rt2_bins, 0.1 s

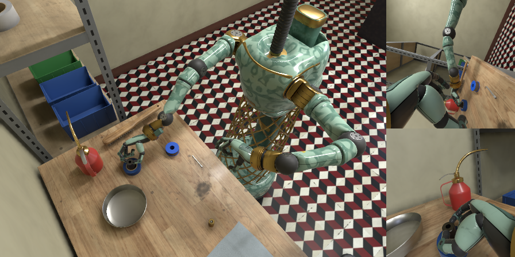R 667 -37 42, 62 57 -55, 69 -72 4, 10, tips 15 23 91, 15 53 92, 5 38 53. L 438 180 151, 46 -34 -82, 3 93 -37, 41, tips 13 -3 97, 13 -76 99, 6 -36 63. Camera 748 444 865, -34 -46 -82, -80 60 0

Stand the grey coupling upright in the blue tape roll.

0 128 128 124 128 128 128 255 128 128 128 128 128 128 128 128 128 128 128 128 128 128 128 128 128 128 128 128 128 128 128 128 128
